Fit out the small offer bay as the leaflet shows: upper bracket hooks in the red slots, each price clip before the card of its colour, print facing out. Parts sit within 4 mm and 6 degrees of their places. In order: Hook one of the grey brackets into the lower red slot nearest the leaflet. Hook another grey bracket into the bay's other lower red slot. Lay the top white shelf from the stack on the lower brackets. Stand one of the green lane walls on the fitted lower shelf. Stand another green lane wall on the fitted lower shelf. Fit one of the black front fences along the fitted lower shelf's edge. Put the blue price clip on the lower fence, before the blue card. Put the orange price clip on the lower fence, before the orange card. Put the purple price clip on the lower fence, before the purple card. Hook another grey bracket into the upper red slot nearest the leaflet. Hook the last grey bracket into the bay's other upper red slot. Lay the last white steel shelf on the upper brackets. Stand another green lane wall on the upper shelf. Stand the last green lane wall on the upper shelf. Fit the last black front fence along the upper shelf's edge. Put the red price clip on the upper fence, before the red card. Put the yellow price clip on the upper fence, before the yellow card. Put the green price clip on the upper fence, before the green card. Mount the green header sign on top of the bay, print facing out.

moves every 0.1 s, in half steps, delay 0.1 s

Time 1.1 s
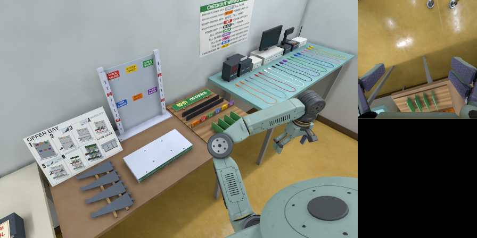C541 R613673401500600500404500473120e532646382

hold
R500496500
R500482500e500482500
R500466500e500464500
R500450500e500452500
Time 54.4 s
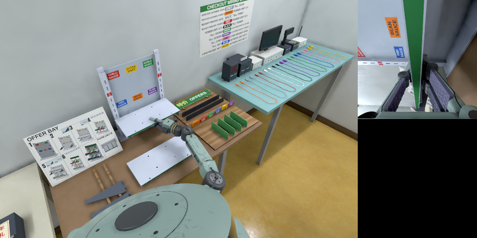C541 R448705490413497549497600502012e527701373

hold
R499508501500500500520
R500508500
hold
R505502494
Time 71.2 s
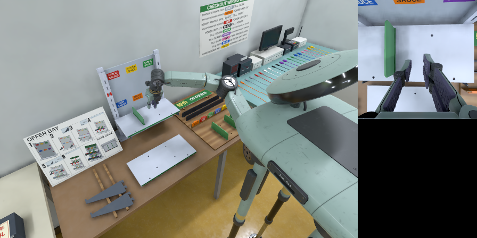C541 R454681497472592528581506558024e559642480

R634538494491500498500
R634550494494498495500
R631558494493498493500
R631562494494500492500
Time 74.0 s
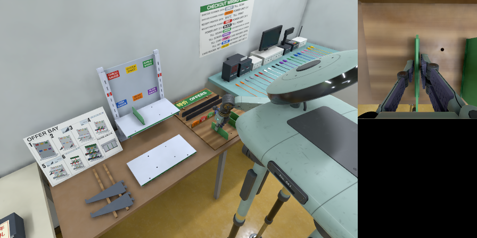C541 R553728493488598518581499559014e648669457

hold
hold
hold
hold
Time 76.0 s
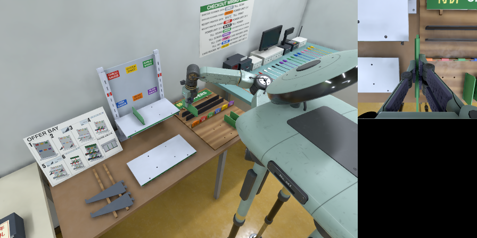C541 R502686504488598517581499559003e600643480

R364480531
R363488530503500503500
R361496532
R363500533
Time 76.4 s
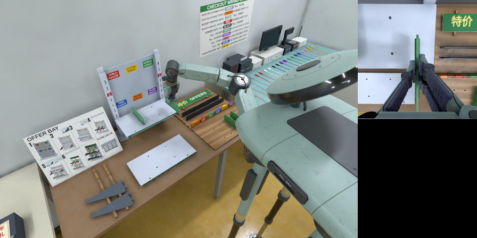C541 R474682509487598517581500559003e572641482

R380512529
R405522522
R443536516
R475542510
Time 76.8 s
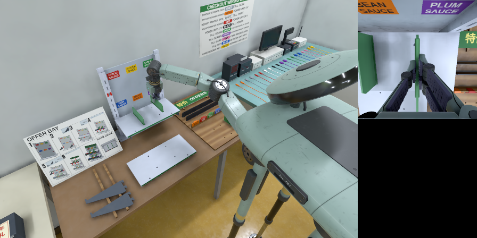C541 R451684514487598518581500559003e544644476

R496534507
hold
hold
hold
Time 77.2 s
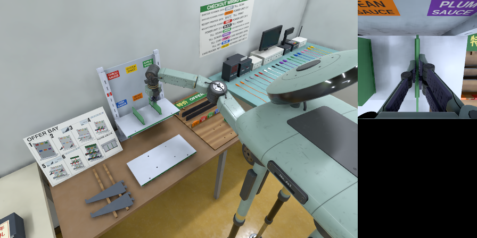C541 R449689515486597519581500559003e542647476

hold
R500502503
R500506503
R500510500
R500512500
R500512500
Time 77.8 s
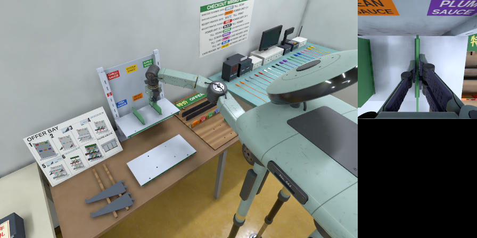C541 R449690515487597519581500559003e542648476

R500512500
R500512500
R500510500
hold
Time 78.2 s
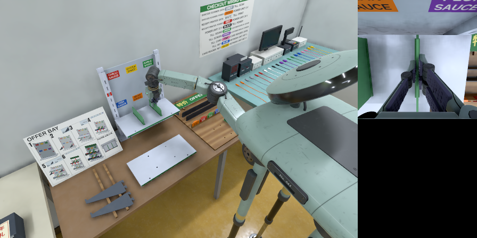C541 R449693515487597519581500559003e542649476

hold
R500500500500500500518
hold
R500498500
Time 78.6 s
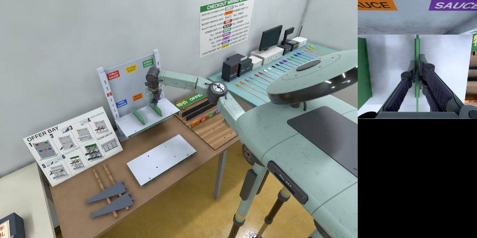C541 R449693515487597519581500559003e543649476

R500492500
R500466500
R506440503500496500500
R533436514499482499500
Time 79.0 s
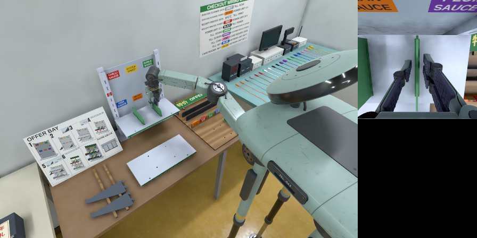C541 R449691515487597519581500559024e542648476

R567448528497466497500
R597474542496452496500
R613490545494444495500
R616510545494442495500
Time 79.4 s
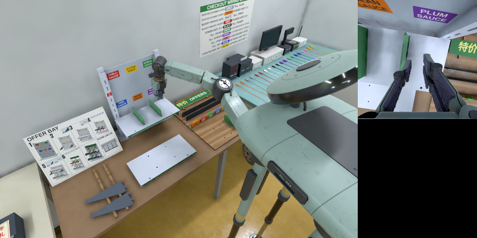C541 R461680520485598514567500574024e552644478

R613524545494442495500
R607542542493446496500
R603554541493450499500
R601566540493452499500
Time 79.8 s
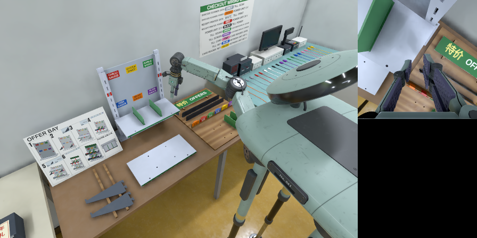C541 R484684529484599504532501595024e570648484

R601570540494452500500
R601570540496450502500
R604568543499448504500
R604562543499448507500
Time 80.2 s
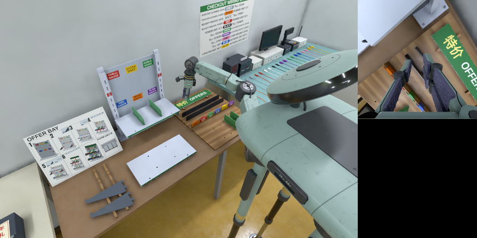C541 R505698538483598495498505600024e585657486

R606556541499450510500
R608554541501448514500
R603548538501450517500
R587538532501456514500
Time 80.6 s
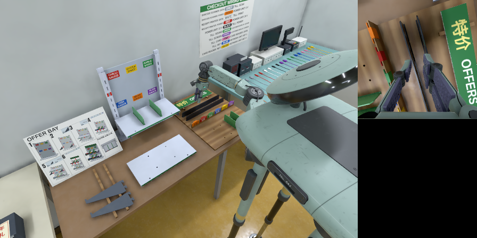C541 R527710546479597487462504592024e597666486

R562528524500468508500
R533516514502482504500
hold
hold
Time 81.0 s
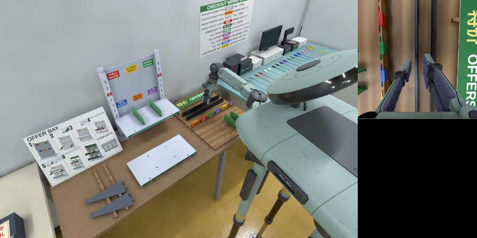C541 R541717551475595482441500581024e602671485

hold
R500500500
R500502500499500499490
R500518500
